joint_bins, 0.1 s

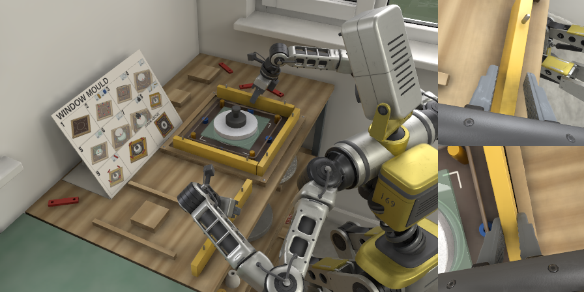R joints 96 8 -86 64 -96 76 26, 589 25 841, 32 20 -93, 51 -86 -1, 18. L joints 113 130 -97 122 -56 97 -55, 199 393 825, 19 -63 -76, -85 -49 20, 34. Torso joints 218. Base. Camera -515 863 1773, 65 -40 -64, -54 -84 -2

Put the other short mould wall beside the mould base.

128 129 128 129 128 129 129 0 128 128 128 128 128 128 128 79 128 128 128 128
